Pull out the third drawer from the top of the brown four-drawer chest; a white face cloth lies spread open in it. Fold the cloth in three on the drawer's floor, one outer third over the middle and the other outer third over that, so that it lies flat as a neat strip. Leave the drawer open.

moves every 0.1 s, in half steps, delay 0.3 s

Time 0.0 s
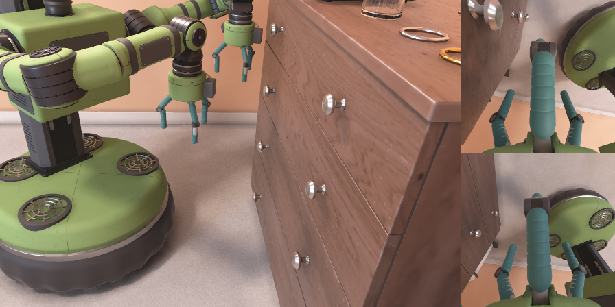C532 R484611450500600500437500423102e433563402 L513598514500600500437500423102e496562579

hold
R500506500 L500506500
R500520500e500518500 L500520500e500518500
R500538500e500538500 L500538500e500538500
R500554500e500554500 L500554500e500554500
R500558500e500558500 L500558500e500558500
R500558500e500556500 L500558500e500556500
R500548500e500550500 L500548500e500550500
R500530500e500534500 L500530500e500534498
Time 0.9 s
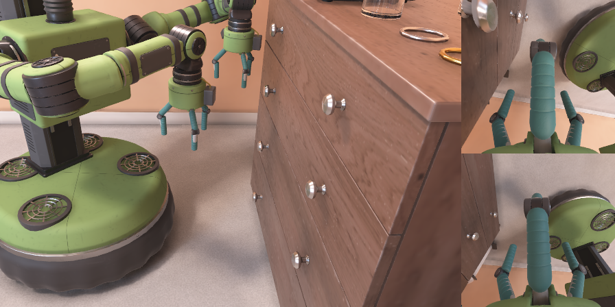C532 R484617450500600500437500423102e433568402 L513604514500600500437500423102e496567579

hold
hold
hold
hold
R502502498
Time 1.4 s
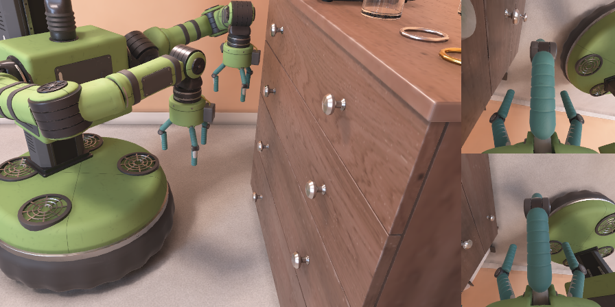C532 R484626450500600500437500423102e433578402 L513613514500600500437500423102e496577579

R508504492498498498500
R518506480494496494492
R534512462490492486500
R550514444484486478485
R566518426480482472500
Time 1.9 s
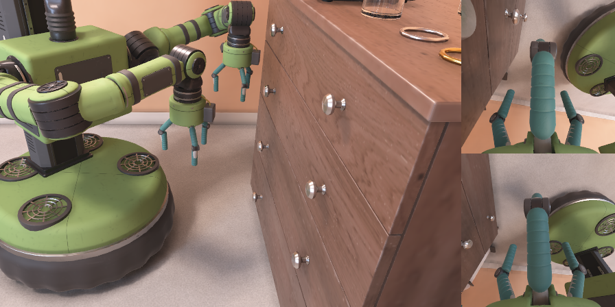C532 R485626449500600500437500422102e433578402 L513613514500600500437500423102e496577579

R574518418476480470490
R580520410474480468500
R582520408474480466492
R584520406474478466500
R586520406474478466492
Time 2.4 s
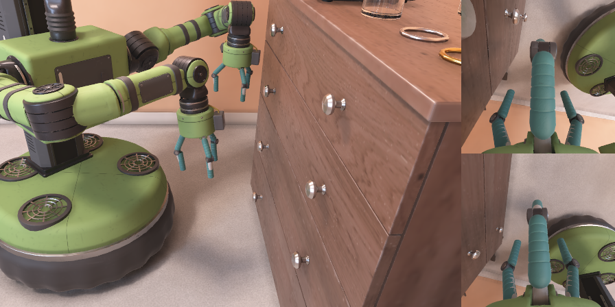C532 R496629437517598489445500416077e432578400 L513613515500600500437500423102e496577579

R588520404474478466500
R590522402474480466493
R592522398476480468500
R592524402476480468495
R588530410480482472500
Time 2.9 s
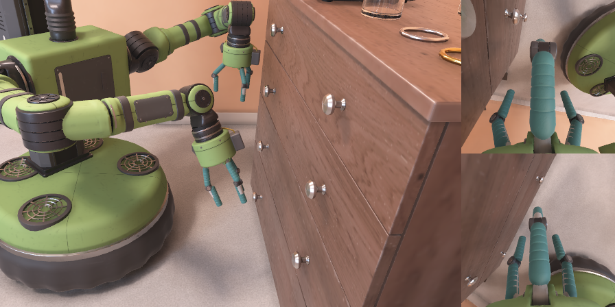C532 R515634416543587475459494409061e429582396 L513613515500600500437500423102e496577579

R584536424484486476500
R578544440490492484500
R570548454494496490493
R556546470
R542538480
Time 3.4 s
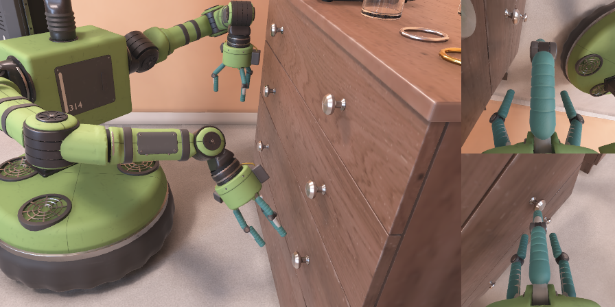C532 R535640395564570469470486406049e430591397 L513613515500600500437500423102e496577579

R528526490500500498500
R516516496
R510512498
R510512500500500500460
R508510502500500500460
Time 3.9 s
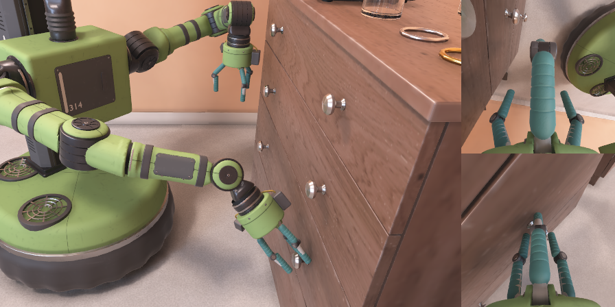C532 R546648387567567468471484406042e439599410 L513613515500600500437500423102e496577579

R508510502500502500490
R508510502502502500490
R508510502502500498490
R508510502502500498490
R508508502500498498490
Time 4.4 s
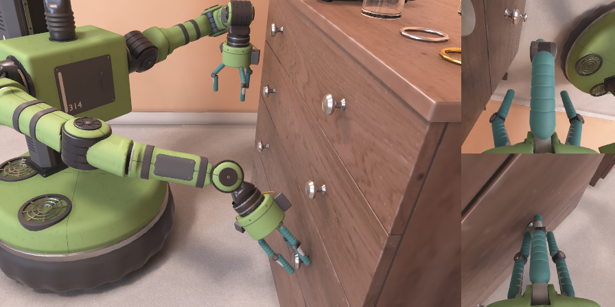C532 R546649387568567469472484405036e439600411 L513613515500600500437500423102e496577579

hold
hold
hold
hold
hold
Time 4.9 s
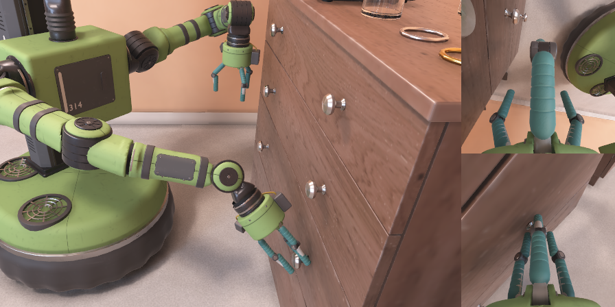C532 R546649387567567468471484406034e439600411 L513613515500600500437500423102e496577579

R502504500
R494504498
R484504496
R472506496
R454506492
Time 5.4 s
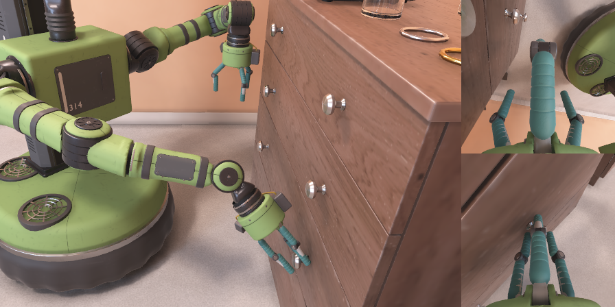C532 R546649387567567468471484406034e439600411 L513613515500600500437500423102e496577579

R438506490
R424506490
R414506488
R406506488
R400506486
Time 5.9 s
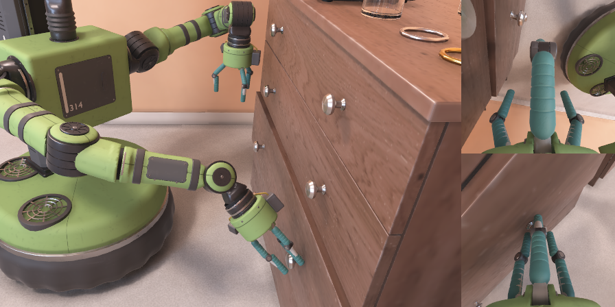C532 R542649387569565469472484405034e433598402 L513613515500600500437500423102e496577579

R398506486
R396508486
R394508486
R394508486
R392506484
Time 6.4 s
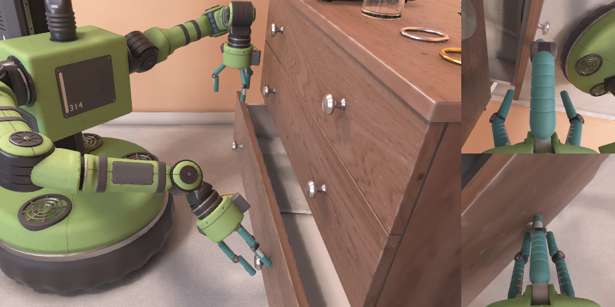C532 R522649385570565469473484405034e415595384 L513613515500600500437500423102e496577579

R394506484
R394506484
R394506484
R392506484
R392506484
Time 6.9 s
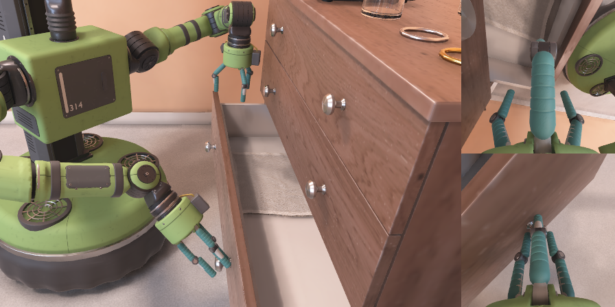C532 R504649383570565469473484405034e401595376 L513613515500600500437500423102e496577579

R392506484
R392506484
R394506484
R394506484
R402506484
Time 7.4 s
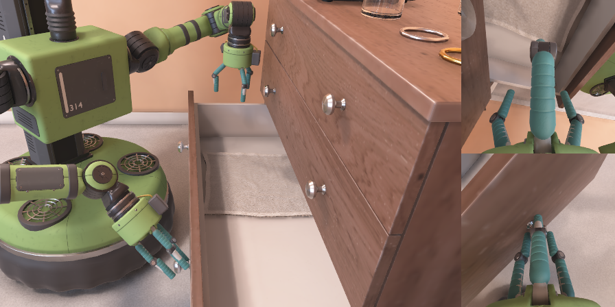C532 R484649381570565470474484405034e382594372 L513613515500600500437500423102e496577579

R408506484
R422506486
R436506488
R452506488
R464506490
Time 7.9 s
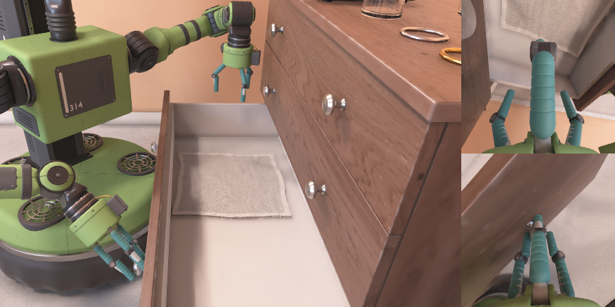C532 R465649379570565470474484405034e362594372 L513613515500600500437500423102e496577579

hold
hold
hold
R490504496502508504514
R496502500502508504515
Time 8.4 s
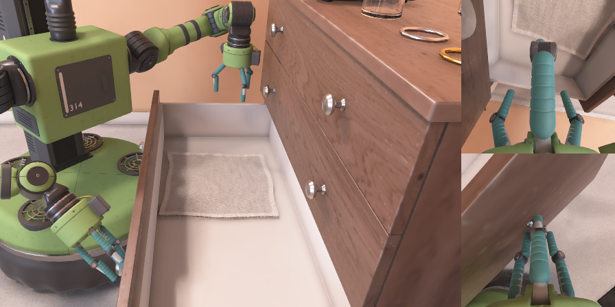C532 R458649378570565470474484405034e354594374 L513613515500600500437500423102e496577579

R490496502
R488484510502502500514
R468474510
R456468514500500500503
R456470512
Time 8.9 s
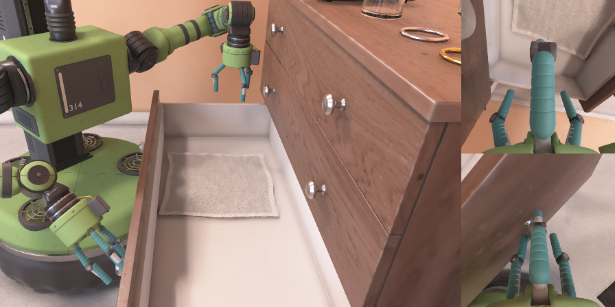C532 R457649378568566469472484405049e355594373 L513613514500600500437500423102e496577579

R468478510
R482488506
hold
hold
hold
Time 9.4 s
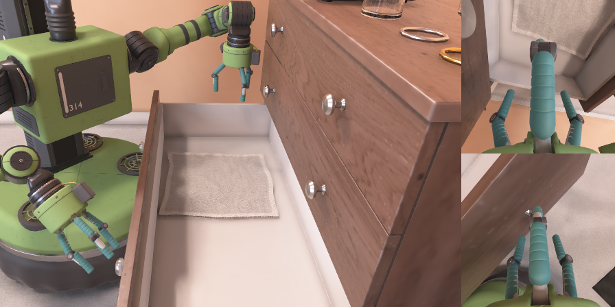C532 R449643381568566468471484405062e346592376 L513613515500600500437500423102e496577579

R500500500
R500490500e500486500 L500490500e500490500
R500474500e500470500 L500474500e500474500
R500454500e500454500 L500454500e500456500
R500442500e498446500 L500442500e500446498
